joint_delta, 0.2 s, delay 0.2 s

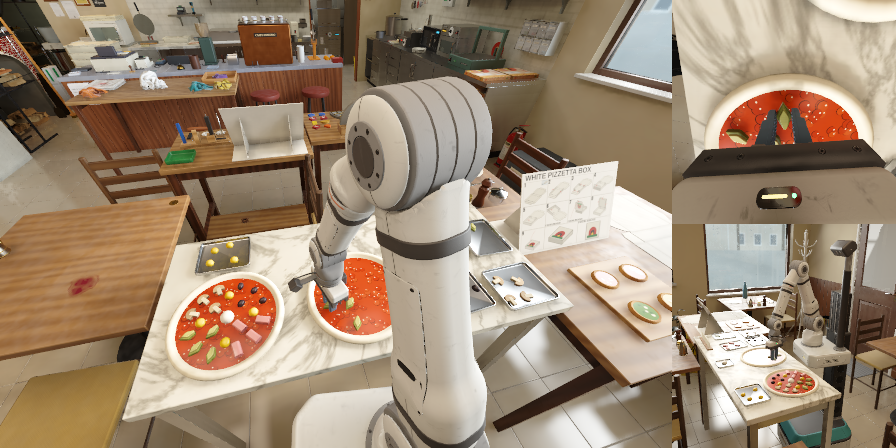R joints -21 18 137 0 24 -95, 387 126 891, 0 0 -100, 89 45 0, 21. Torso joints 497. Base. Camera 7 143 1535, 74 -7 -67, -9 -100 0

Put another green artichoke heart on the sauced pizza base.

R500513501500486500507 B500500500
